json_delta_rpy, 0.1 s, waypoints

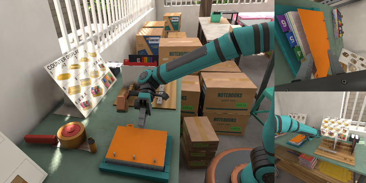R 626 -67 895, 28 86 -43, 13 41 90, 35. Base. Camera 669 472 1369, -5 -86 -51, -99 9 -5

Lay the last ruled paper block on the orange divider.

{"arm": {"position": {"x": -3.4, "y": -13.4, "z": 2.0}, "rotation": {"roll": -5.0, "pitch": 1.2, "yaw": 0.0}, "grip": 0.12}, "base": {"forward": 0.7, "left": -0.5, "turn_left": 0.0}}
